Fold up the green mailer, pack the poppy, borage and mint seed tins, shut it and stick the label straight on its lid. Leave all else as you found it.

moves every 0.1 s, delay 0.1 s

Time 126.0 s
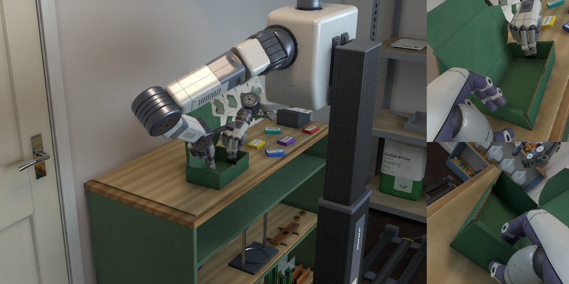C522 R518712744485597482454477414004t511539622i522558624m507558623r490544556l478541551e611653769 L496691684527593524529516406031t515476624i523430626m506429625r490460566l478461560e467611579

L487506491505486485500
L486507492505486486500
L487507493505486486500
L487507494506486486500
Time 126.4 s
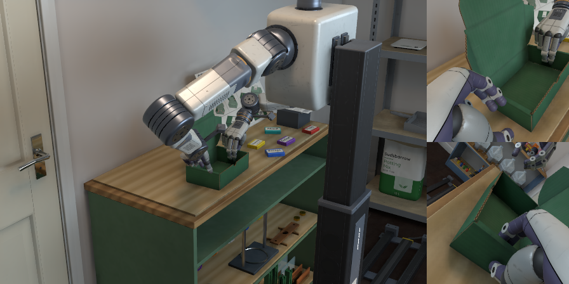C522 R518712744485597482454477414004t511539622i522558624m507558623r490544556l478541551e611653769 L492693680539584538550515415031t515476624i523430626m506429625r490460566l478461560e475615571

L488507495506486486500
L488508496505486486500
L487508497505486486500
L487510499505486486500
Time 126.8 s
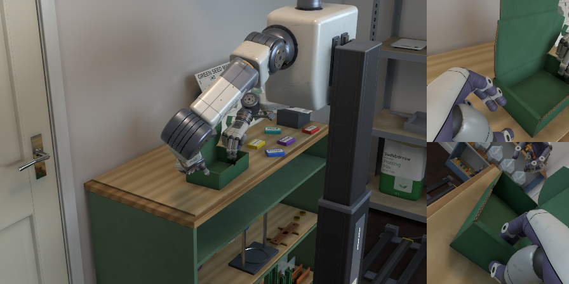C522 R518712744485597482454477414004t511539622i522558624m507558623r490544556l478541551e611653769 L489694678545574550566511425031t515476624i523430626m506429625r490460566l478461560e484620566

L488512502505486486500
L489512506506485486500
L490512509506485486500
L492511508504488488500
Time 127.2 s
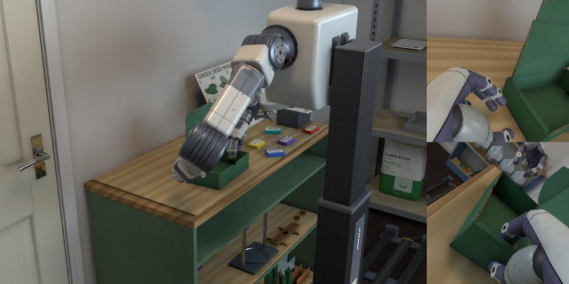C522 R518712744485597482454477414004t511539622i522558624m507558623r490544556l478541551e611653769 L484698679546559567582500443031t515476624i523430626m506429625r490460566l478461560e497631565

L494507505502493493500
hold
hold
L498501502
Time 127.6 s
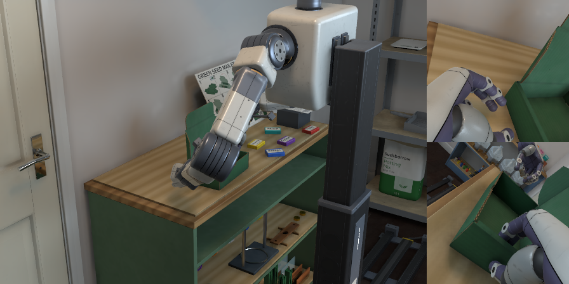C522 R518712744485597482454477414004t511539622i522558624m507558623r490544556l478541551e611653769 L483700681545553572586495450031t515476624i523430626m506429625r490460566l478461560e500633566

hold
Lt500505501i501493500m500498500
Lt500522501i501475498m500485500r500499509l500500502
Lt499542495i499455490m500468497r498484536l500498522
Lt500551484i498451483m499454489r495443547l496469544
Lt499538483i497466484m498459486r496416529l491428532
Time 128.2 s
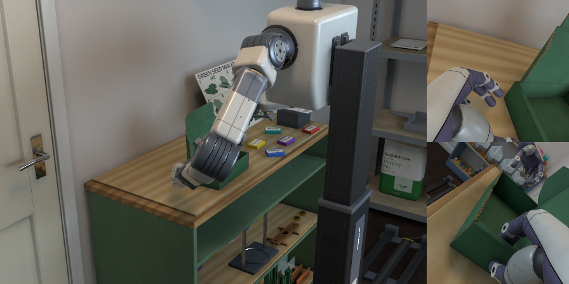C522 R518712744485597482454477414004t511539622i522558624m507558623r490544556l478541551e611653769 L483700681545553572586495450071t515496626i524406624m506415625r490459579l479462565e500634566

Lt499521486i498482489r500431506l490419502
Lt500508492m499487492l494444481
Lm500493495r502485493l499478483
Lr500491495l501495495
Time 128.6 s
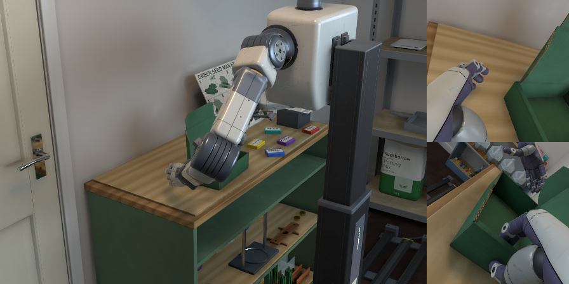C522 R518712744485597482454477414004t511539622i522558624m507558623r490544556l478541551e611653769 L483700681545553572586495450096t514536607i521370607m504373611r488377609l469379588e500634566

Lt501499501i500502502m500499499r500494497
Lt501493507i501508508m500505504r499514506l501505505
Lt500485513i502514513m501511510r500556507l503531519
Lt501481514i502520514m502520515r502584479l507570509
